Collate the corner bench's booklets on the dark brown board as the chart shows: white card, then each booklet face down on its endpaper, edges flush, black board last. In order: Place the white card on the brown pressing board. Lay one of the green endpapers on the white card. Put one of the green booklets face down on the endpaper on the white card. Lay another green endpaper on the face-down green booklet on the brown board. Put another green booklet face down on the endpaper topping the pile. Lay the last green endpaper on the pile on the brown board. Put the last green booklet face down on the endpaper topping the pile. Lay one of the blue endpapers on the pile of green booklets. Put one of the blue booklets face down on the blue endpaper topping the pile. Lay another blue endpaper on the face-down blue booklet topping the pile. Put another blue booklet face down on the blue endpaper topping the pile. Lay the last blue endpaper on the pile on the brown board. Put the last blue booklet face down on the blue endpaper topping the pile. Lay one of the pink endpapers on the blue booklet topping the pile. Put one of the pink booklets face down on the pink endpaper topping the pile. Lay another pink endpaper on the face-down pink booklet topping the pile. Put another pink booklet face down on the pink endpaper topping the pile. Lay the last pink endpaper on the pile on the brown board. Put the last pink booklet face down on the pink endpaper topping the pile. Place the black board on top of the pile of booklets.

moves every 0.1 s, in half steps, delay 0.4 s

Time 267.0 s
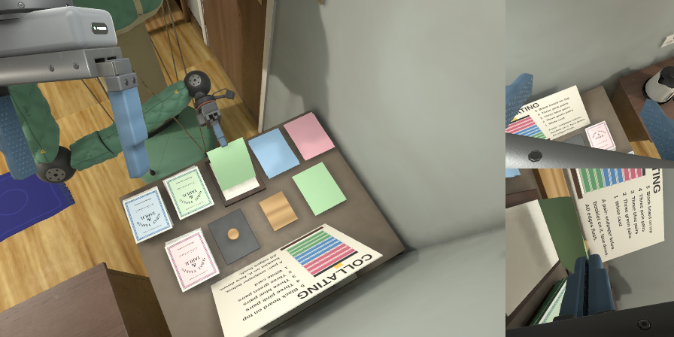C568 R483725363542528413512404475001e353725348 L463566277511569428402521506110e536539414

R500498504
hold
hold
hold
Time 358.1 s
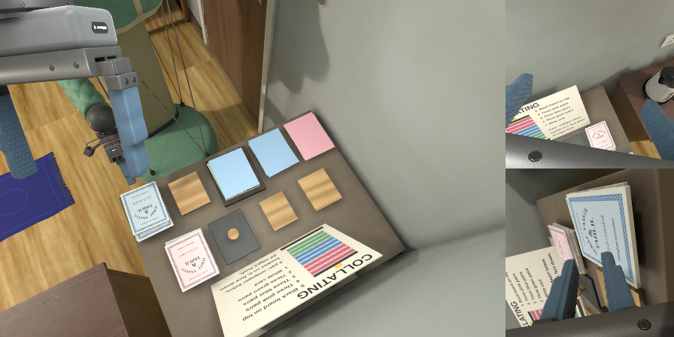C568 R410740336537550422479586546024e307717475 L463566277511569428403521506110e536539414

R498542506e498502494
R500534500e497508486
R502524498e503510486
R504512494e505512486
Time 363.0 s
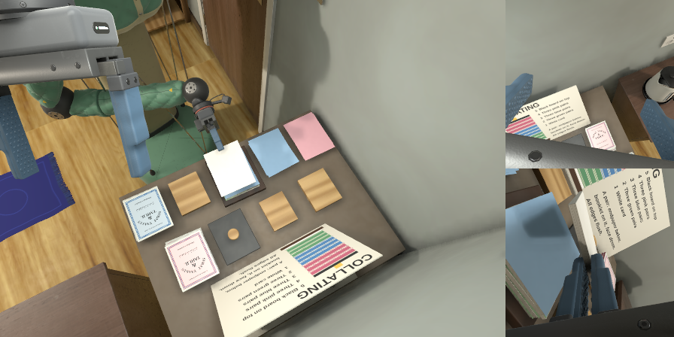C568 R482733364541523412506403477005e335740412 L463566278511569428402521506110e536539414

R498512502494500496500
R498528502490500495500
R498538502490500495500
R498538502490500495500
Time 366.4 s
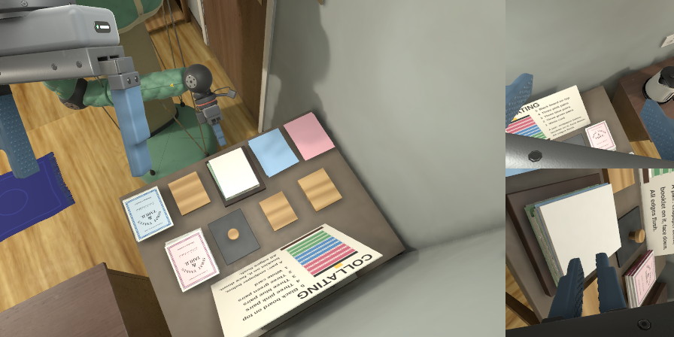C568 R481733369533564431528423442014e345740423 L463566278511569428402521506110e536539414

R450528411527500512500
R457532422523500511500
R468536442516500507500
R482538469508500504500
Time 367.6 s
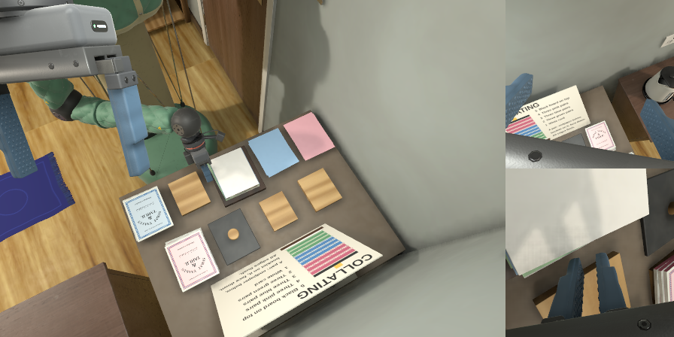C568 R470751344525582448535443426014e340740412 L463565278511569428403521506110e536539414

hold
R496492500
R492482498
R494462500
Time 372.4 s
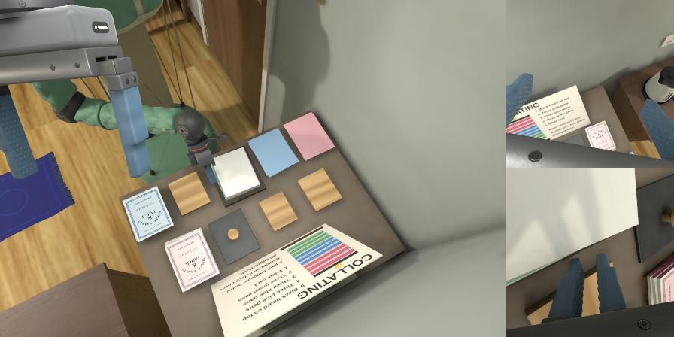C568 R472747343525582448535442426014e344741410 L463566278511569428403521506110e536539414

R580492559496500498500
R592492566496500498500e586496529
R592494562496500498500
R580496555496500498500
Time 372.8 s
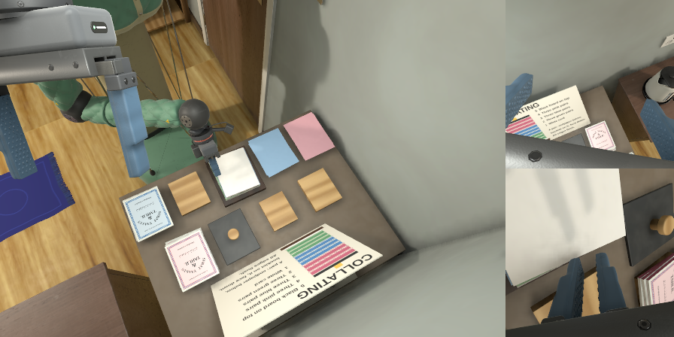C568 R478741348525582448535442426014e349741411 L463566278511569428403521506110e536539414

R559496542
R532496524
R508496507500500498500
hold
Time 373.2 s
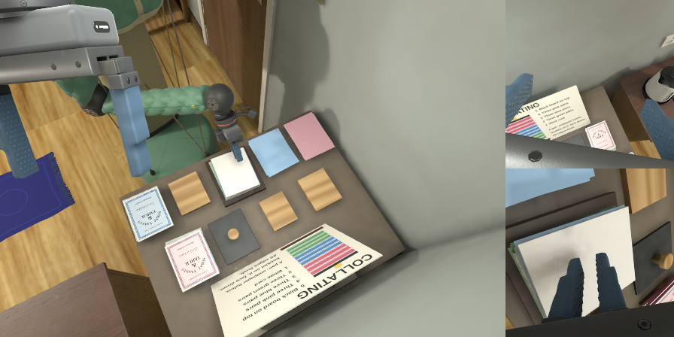C568 R498740362526579445534439429014e368740418 L463566278511569428402521506110e536539414

hold
hold
hold
R512512499506500502500
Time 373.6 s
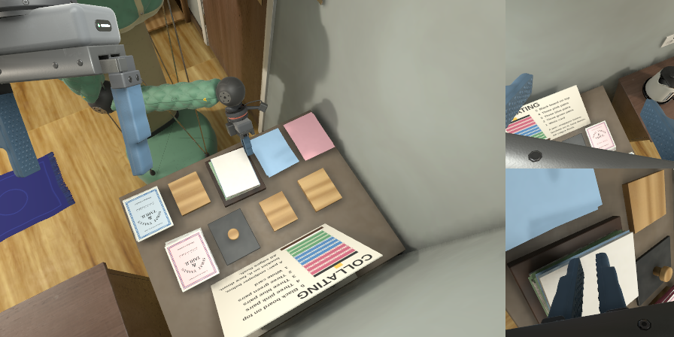C568 R503740364526579444534438429014e371739419 L463566278511569428402521506110e536539414

R524526499510500503500e530496472
R520530497506500504500e524498466
R508530494
R502524496
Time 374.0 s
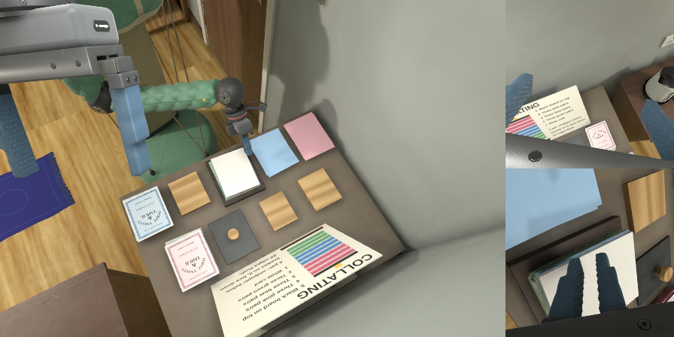C568 R504741364526580446534440428014e372739419 L463566278511569428402521506110e536539414

R498516498
R490506501
R484500501
R482498499
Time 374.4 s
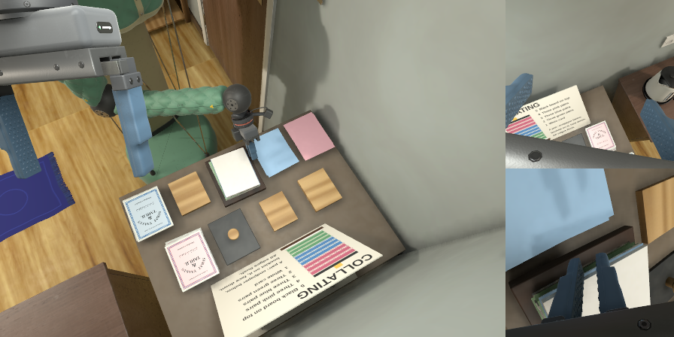C568 R507748363525582448535442426014e374739415 L463566278511569428402521506110e536539414

R484498499
R488498499
R494496500
R502492502
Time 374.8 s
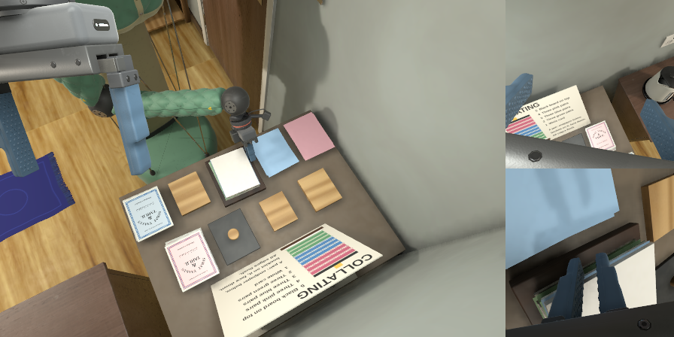C568 R505749363525582448535442426014e371739415 L463565278511569428402521506110e536539414

R508484505
R502464508
R491448509
R471446514494500496500
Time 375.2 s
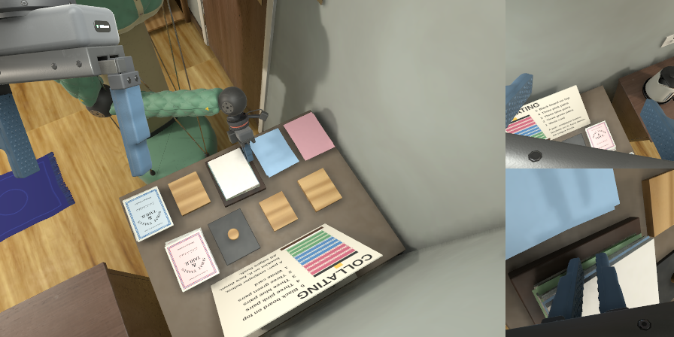C568 R504749363525582448535442426014e371740415 L463566278511569428402521506110e536539414

R455456519488500493500
R437462522479500491500
R427466525473500488500
R431474522473500488500
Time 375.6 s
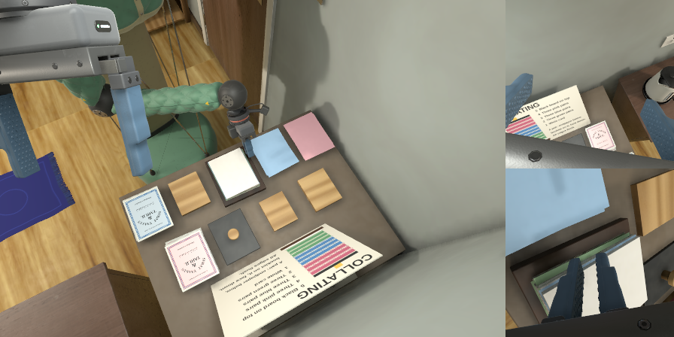C568 R502740365526581447535441427014e371739416 L463566278510569428402521506110e536539414

R445482517479500491500
R471490510488500495500
hold
hold
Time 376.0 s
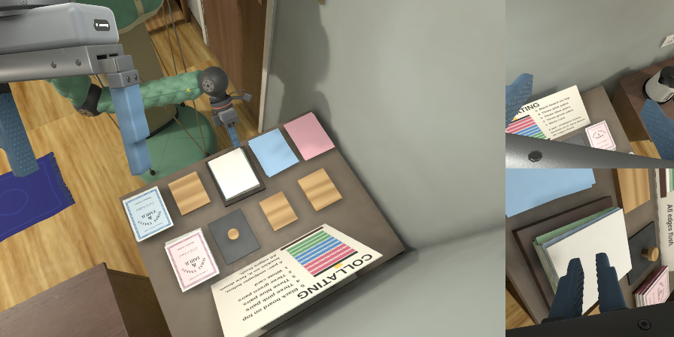C568 R489734370532569435529427438014e354741417 L463565278511569428403521506110e536539414

R498498502
R494500496
R476508471508500504500
R456518443517500509500
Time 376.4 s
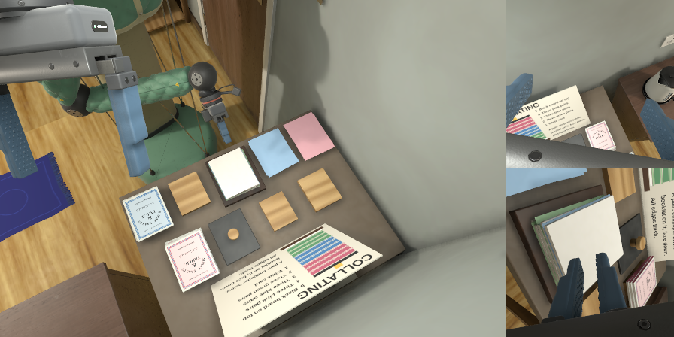C568 R485733371534564431528424442014e349741416 L463566278511569428402521506110e536539414

R439526420525500513500
R434530410527500512500
R445532421523500511500
R460532440516500507500
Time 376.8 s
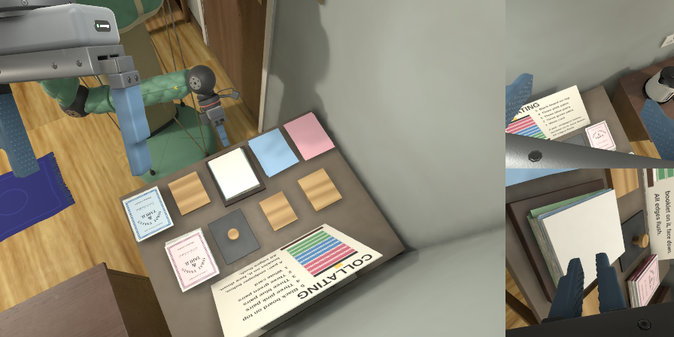C568 R481735365531569435530428438014e346741414 L463565278511569428402521506110e536539414

R478536467
R491536487502500502500
R498534496
R500526500
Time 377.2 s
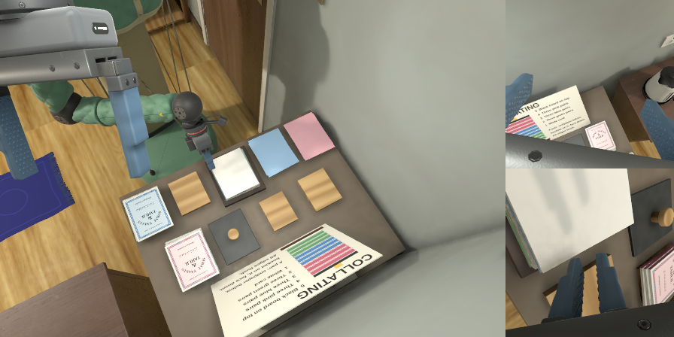C568 R471741350526580446535440428014e342740408 L463566277511569428403521506110e536539414

R502514506
R505504510
R507498512
R507496512
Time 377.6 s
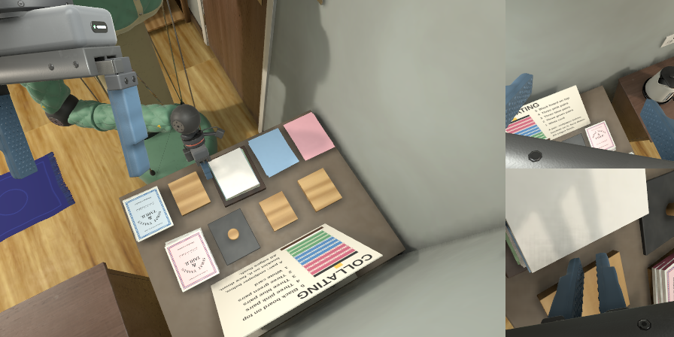C568 R469749346525582448536443426014e338740406 L463566278511569428403521506110e536539414

R504496508
hold
R496492500
R492484498
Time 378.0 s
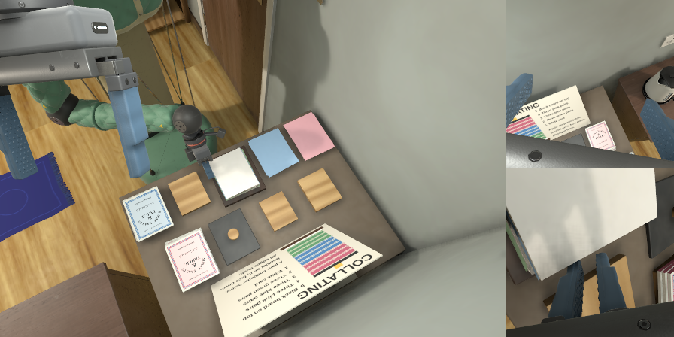C568 R470750348525582448536443426014e339740407 L463566277511569428403521506110e536539414

R492466502
R497448512
R510444529494500496500
R523454547486500495500
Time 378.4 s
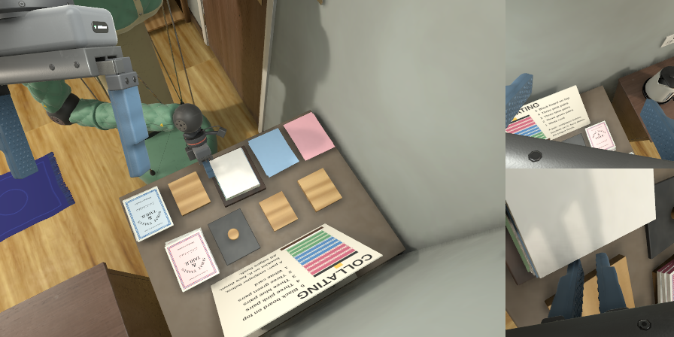C568 R470749348525582448536442426014e339740407 L463566278511569428403521506110e536539414

R536460568479500491500
R543464580473500488500
R541472574473500488500
R534478558479500489500
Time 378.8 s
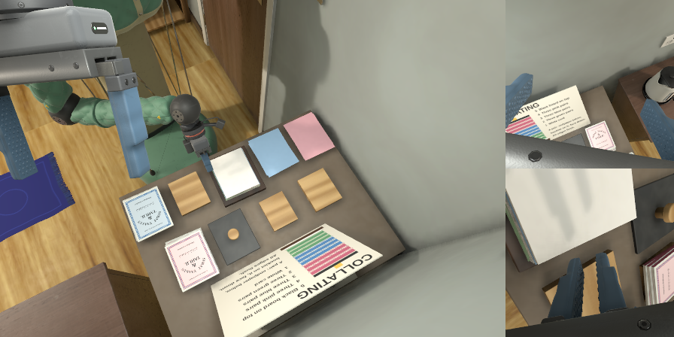C568 R472739353527579445534439429014e341740409 L463566277511569428403521506110e536539414

R520486533488500493500
hold
R498498500
R498498500
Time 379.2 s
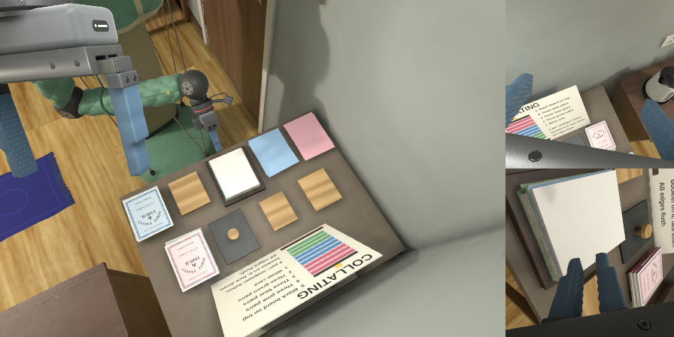C568 R479734366532567433529426440014e343741414 L463565278511569428403521506110e536539414

R502498502502500500540
R522496501516496503540
R548494499530492506540
R570494498543490509540
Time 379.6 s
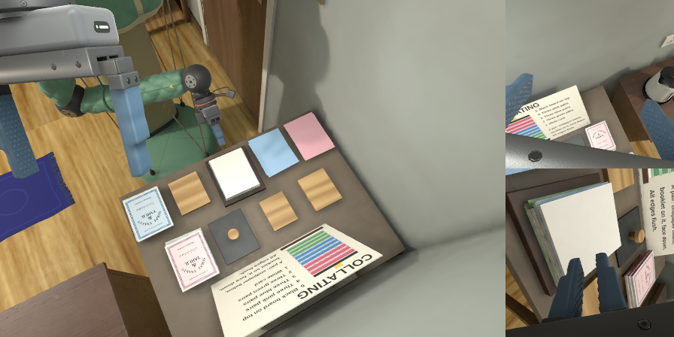C568 R481733369533564431528423442014e344741416 L463566278511569428402521506110e536539414

R578496497551488511540
R580494497553488509525e627488482
R580494499553490507500e617484445
R572502500548492505500e593482418
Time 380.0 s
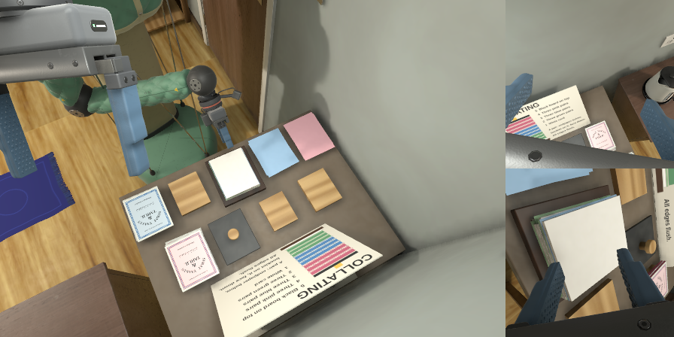C568 R487732368533574442532433433065e351741416 L463565278511569428403521506110e536539414

R568510498548494505500e581478409
R562522498546496505500e567476416
R564532496544496505500e561474418
R560540496540498504500e549474421
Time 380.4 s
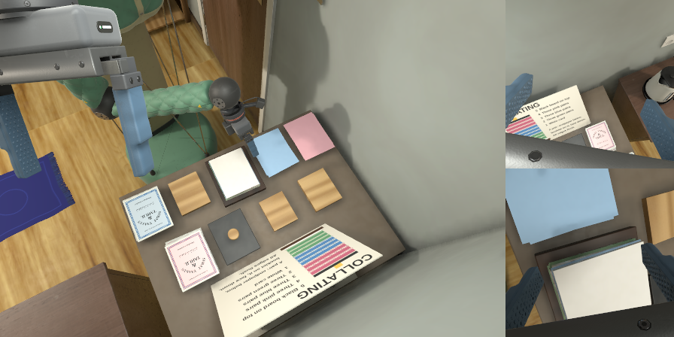C568 R507733368531593480543468415100e380738408 L464566278511569428402521506110e536539414

R554540497538500504500e549476443
R542534497532500504500e544480471
R532526500524500503500e535484476
R516514501e519488477
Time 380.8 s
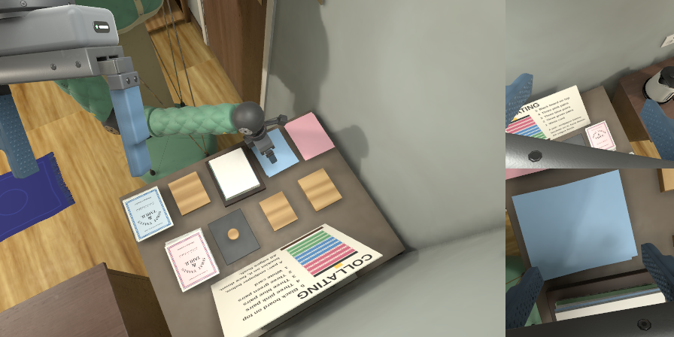C568 R520739367527596511546497411100e392733392 L463566278511569428402521506110e536539414

hold
hold
hold
R500512500500498500500
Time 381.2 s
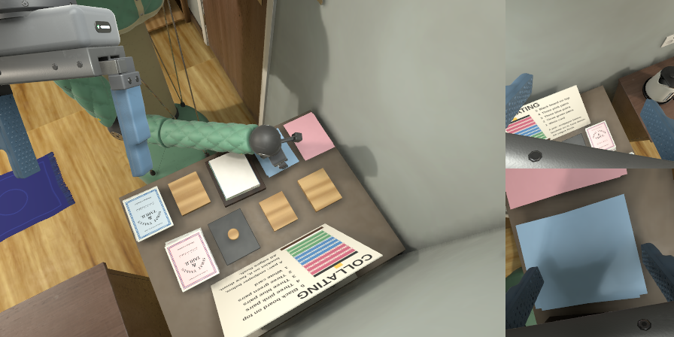C568 R528745367524593527546514412100e398730387 L463566278511569428402521506110e536539414

R502526498500494500500
R502534498500494500500
R502532500500496498500
R498532502
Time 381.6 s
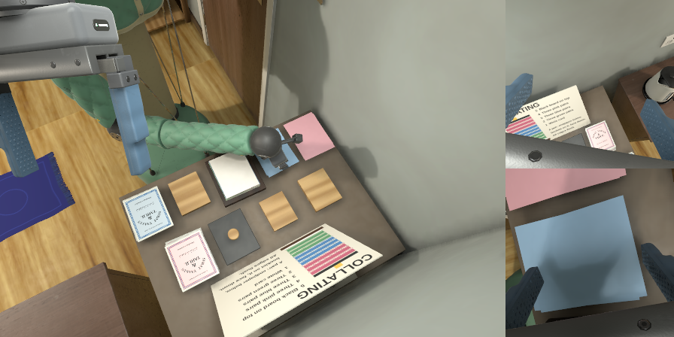C568 R528746367524593527546514412100e397730387 L463565278511569428403521506110e536539414

R496524504500498500500
R494514506
R493500508
R493488508
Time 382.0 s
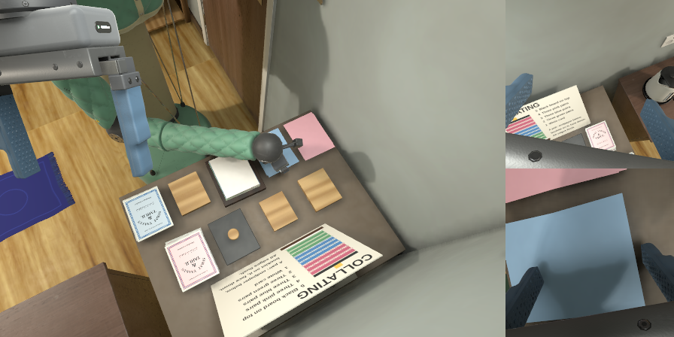C568 R529753366523593528549514414100e397730386 L463566278511569428402521506110e536539414

R495478508
R493480512
R489490517
R487496519
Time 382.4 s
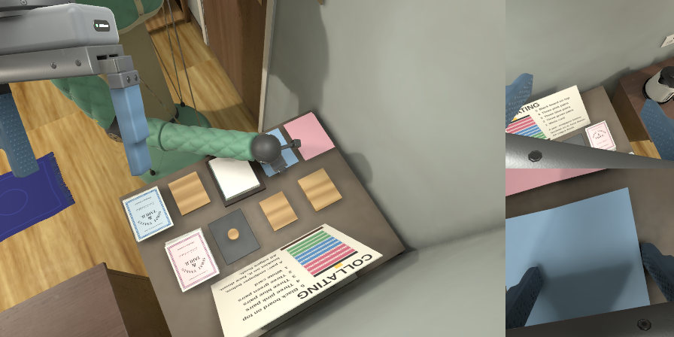C568 R527755368523593528549514414100e395731387 L463566278511569428402521506110e536539414

R489496517
R494492506
R500486496
R502476494496500500500
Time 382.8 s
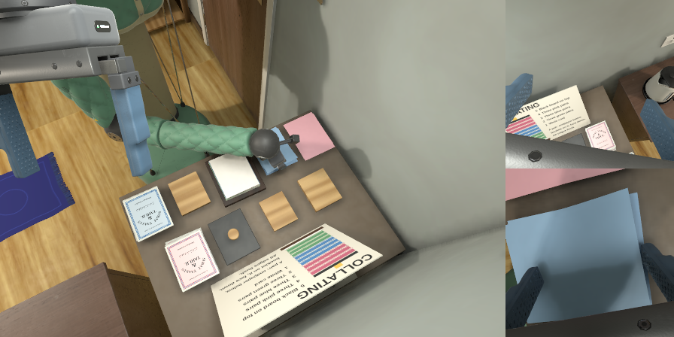C568 R526753371523593528549514414100e394732388 L463566278511569428402521506110e536539414

R498468502490500499460
R487468521474500496460e488504501
R476472540459500490460e466512506
R471478548447500487460e454514501
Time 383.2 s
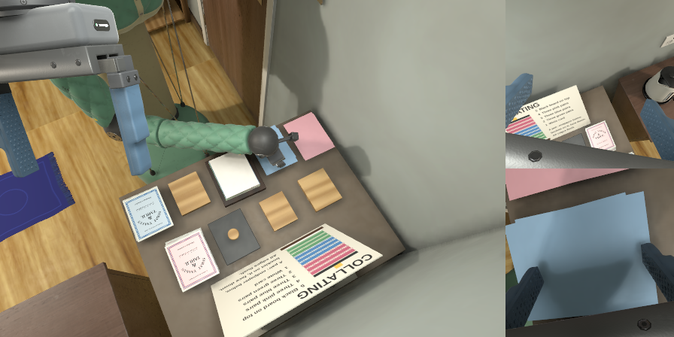C568 R526751371523593528549514414100e394732388 L463565278511569428402521506110e536539414

R471480546439502488460
R471486546433506488460
R473486546431508486500
R475488542433510484500
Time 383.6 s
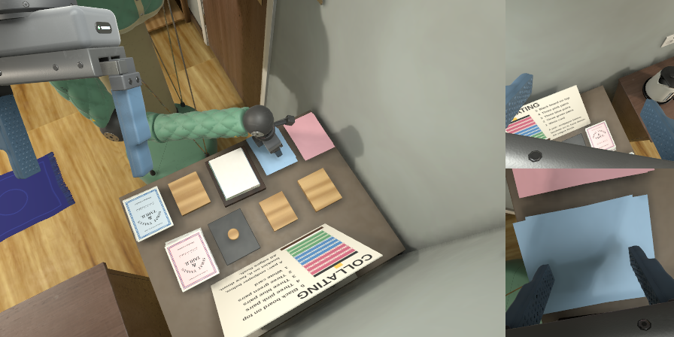C568 R522745377529596502549487414060e387734389 L463566278511569428402521506110e536539414

R478488535439512486500
R480490529449512487500
R486492525461510488500
R491494513480506493500
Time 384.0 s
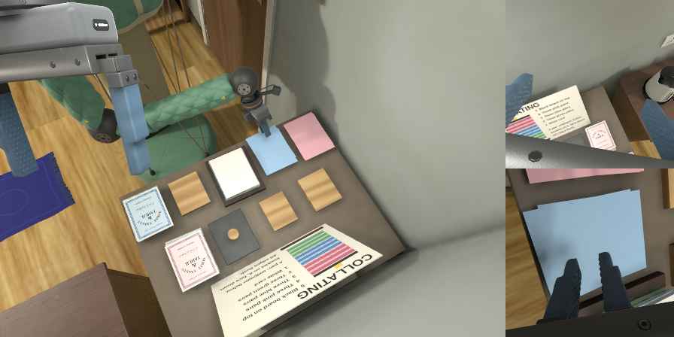C568 R517743387537582456541443429020e378736388 L463565278511569428402521506110e536539414

hold
hold
R498498500
R496500502
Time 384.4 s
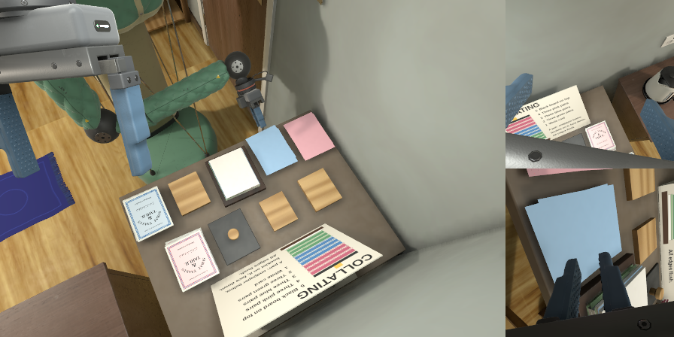C568 R514741392539563433531422445020e376736388 L463566278511569428402521506110e536539414

R494518506498500500500
R493536510
R493548512498500498500
R493552510498500498500
R496548504
